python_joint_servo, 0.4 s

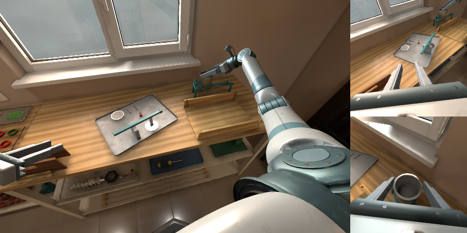R joints 41 51 -6 58 -103 67 -46, 766 -643 183, 73 28 -62, 36 -93 0, 97. L joints 23 51 -18 132 -116 65 4, 575 207 228, 57 -58 -58, -71 -70 0, 42. Torso joints 750. Base. Camera 125 -40 675, 59 -33 -73, -49 -87 0
right.servo_j([0.724, 0.891, -0.099, 1.012, -1.794, 1.166, -0.798])
right.gripper.move(0.097)
left.servo_j([0.404, 0.897, -0.320, 2.296, -2.032, 1.127, 0.070])
left.gripper.move(0.042)
torso.move(0.750)
base.move(0.000, 0.000, 0.000)

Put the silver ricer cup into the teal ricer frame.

right.servo_j([0.678, 0.848, -0.097, 0.924, -1.767, 1.092, -0.907])
right.gripper.move(0.085)
left.servo_j([0.403, 0.897, -0.320, 2.298, -2.032, 1.126, 0.070])
